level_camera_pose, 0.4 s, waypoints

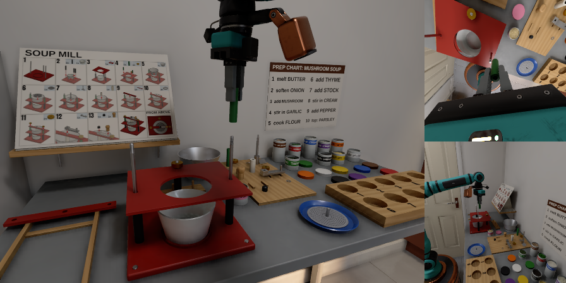R 48 32 509, 1 100 0, 61 -1 79, 17. Base. Camera 353, 0 26 97, 100 -1 0
R512508377501600500561499579017 B500500500

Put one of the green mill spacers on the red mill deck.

R511510372500600500561500579000
